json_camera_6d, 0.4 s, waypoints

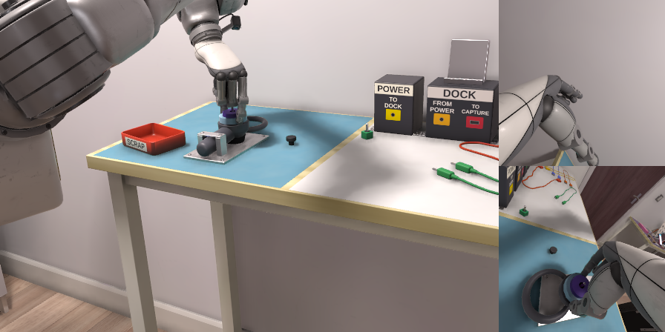R -32 -103 1176, 6 93 36, 46 29 -84, 32, tips 13 16 134, 15 80 135, 7 48 68, -11 46 60. L -453 -397 1341, 99 -14 6, 8 19 -98, 104, tips 9 10 133, 25 -112 135, 6 -113 135, -11 -113 131. Base. Camera 1185, -7 -93 -36
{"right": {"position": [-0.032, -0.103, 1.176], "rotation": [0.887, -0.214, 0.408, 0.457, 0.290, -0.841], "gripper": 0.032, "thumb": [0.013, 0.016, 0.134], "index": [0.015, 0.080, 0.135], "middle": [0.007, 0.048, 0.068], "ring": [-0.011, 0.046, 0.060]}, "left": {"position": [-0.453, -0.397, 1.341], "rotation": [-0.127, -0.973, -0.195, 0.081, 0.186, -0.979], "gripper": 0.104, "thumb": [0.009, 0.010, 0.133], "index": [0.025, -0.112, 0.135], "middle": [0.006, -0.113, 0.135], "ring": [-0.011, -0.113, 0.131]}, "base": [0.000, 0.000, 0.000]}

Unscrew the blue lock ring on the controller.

{"right": {"position": [-0.031, -0.104, 1.178], "rotation": [0.197, -0.363, 0.911, 0.978, 0.012, -0.207], "gripper": 0.017, "thumb": [0.013, 0.046, 0.127], "index": [0.020, 0.048, 0.125], "middle": [0.007, 0.047, 0.068], "ring": [-0.011, 0.046, 0.060]}, "left": {"position": [-0.453, -0.397, 1.341], "rotation": [-0.127, -0.973, -0.194, 0.081, 0.185, -0.979], "gripper": 0.104, "thumb": [0.009, 0.010, 0.133], "index": [0.025, -0.112, 0.135], "middle": [0.006, -0.113, 0.135], "ring": [-0.011, -0.113, 0.131]}, "base": [0.000, 0.000, 0.000]}
